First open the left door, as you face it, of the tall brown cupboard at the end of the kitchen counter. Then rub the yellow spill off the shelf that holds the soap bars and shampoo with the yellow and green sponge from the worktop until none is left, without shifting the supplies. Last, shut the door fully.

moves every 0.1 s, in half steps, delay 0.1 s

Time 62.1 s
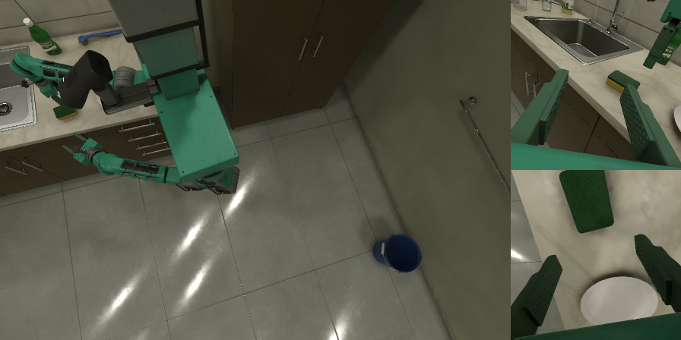C574 R287818429500600500455500590085e380775429 L310808370415515551551500586060e457792323

hold
hold
hold
hold
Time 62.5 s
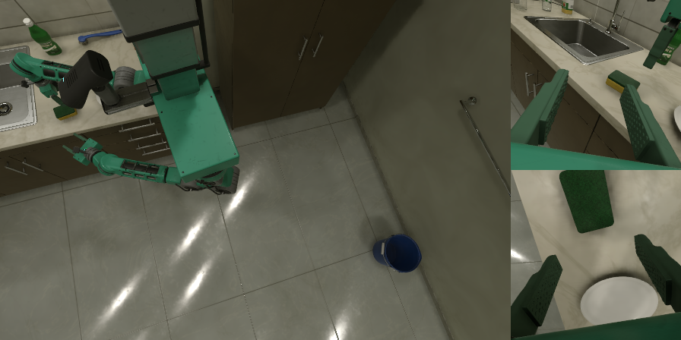C574 R287818429500600500455500590085e380775429 L310808370415515551551500586060e457792323

hold
hold
hold
hold
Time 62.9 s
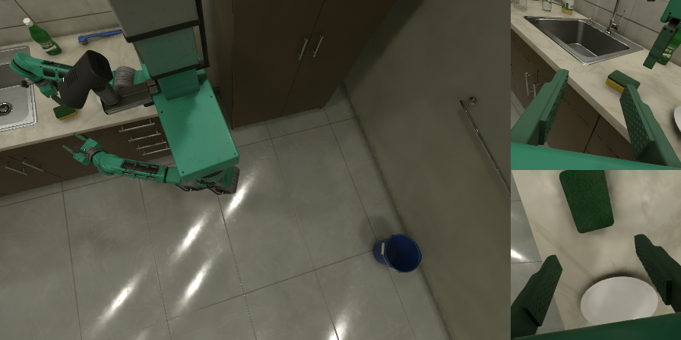C574 R287818429500600500455500590085e380775429 L310808370415515551551500586060e457792323

hold
hold
hold
hold
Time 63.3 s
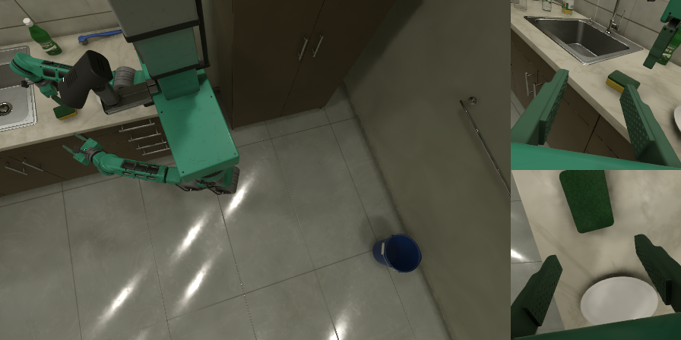C574 R287818429500600500455500590085e380775429 L310808370415515551551500586060e457792323

done
